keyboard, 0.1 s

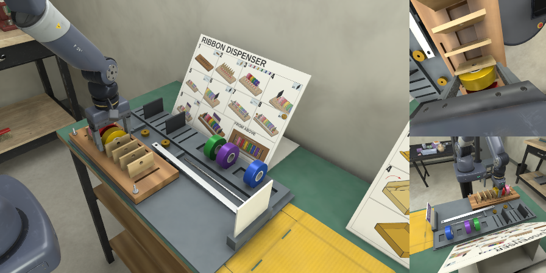R -258 570 713, -1 100 0, -72 0 -69, 83. Base. Camera 637, 1 61 79, 100 -1 0

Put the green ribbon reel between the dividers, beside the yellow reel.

> d1 r1 z5
